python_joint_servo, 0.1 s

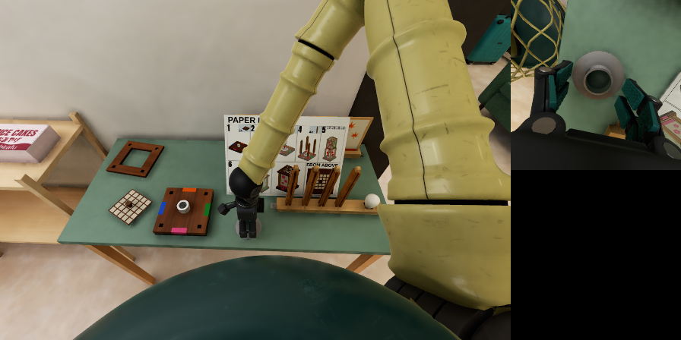R joints 121 14 29 136 -106 -33 39, 450 -81 46, 0 0 -100, 97 -26 0, 76. Torso joints 663. Base. Head -15 52. Camera 123 -20 745, 60 -16 -78, -25 -97 0
arm.servo_j([2.108, 0.240, 0.512, 2.380, -1.850, -0.582, 0.681])
arm.gripper.move(0.076)
torso.move(0.663)
base.move(0.000, 0.000, 0.000)
head.move(-0.257, 0.901)

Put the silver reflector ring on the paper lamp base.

arm.servo_j([2.098, 0.240, 0.509, 2.372, -1.860, -0.582, 0.684])
